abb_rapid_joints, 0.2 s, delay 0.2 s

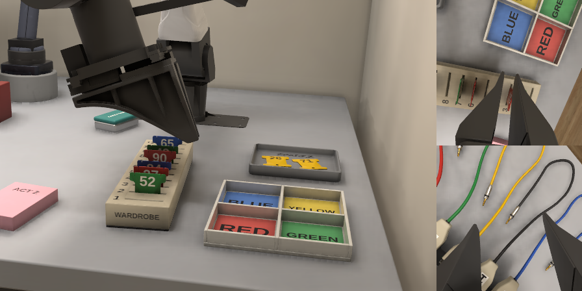R joints -31 -27 141 43 62 96, 319 -318 854, 53 23 -81, 76 -56 34, 75. L joints 5 17 100 61 111 -76, 405 370 826, 6 36 -93, 99 13 11, 13. Camera 949 472 984, -95 -13 -30, -15 99 4
T_ROB_R: MoveAbsJ [-31.3,-26.9,141.1,43.3,61.8,95.7], vmax, fine, tool0;
T_ROB_R: g_MoveTo 75.0;
T_ROB_L: MoveAbsJ [5.2,17.0,100.3,61.3,111.2,-76.2], vmax, fine, tool0;
T_ROB_L: g_MoveTo 13.3;

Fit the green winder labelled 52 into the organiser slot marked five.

T_ROB_L: MoveAbsJ [9.5,28.3,86.4,66.8,110.5,-74.9], vmax, fine, tool0;
